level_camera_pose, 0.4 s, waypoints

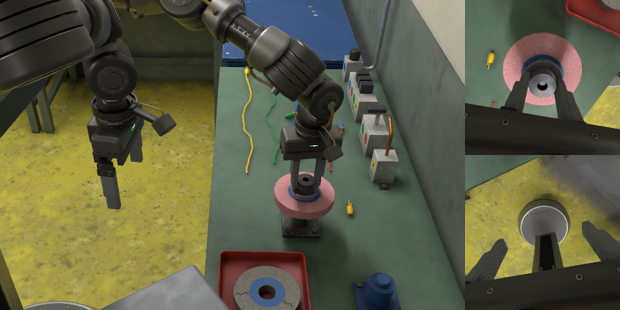R -171 589 676, 0 100 0, -16 0 -99, 110. L 159 711 814, 0 100 0, -99 0 -11, 36. Camera 842, 1 62 78, 100 -1 0
R457647419500600500484500401110 L540678454500600500401500489036

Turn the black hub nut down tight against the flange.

L540678453500600500429500571033
